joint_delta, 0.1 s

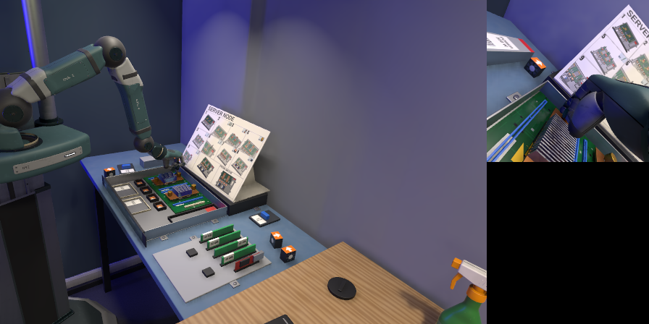R joints -75 56 112 -40 0, 194 561 894, 7 25 -97, 25 93 26, 0, tips 21 44 80, 18 47 124, 6 44 75. Torso joints 765. Base. Camera 1090 -450 1548, -45 80 -40, 85 52 9

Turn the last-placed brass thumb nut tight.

R509506497497500500t501500500i500500500m500500500
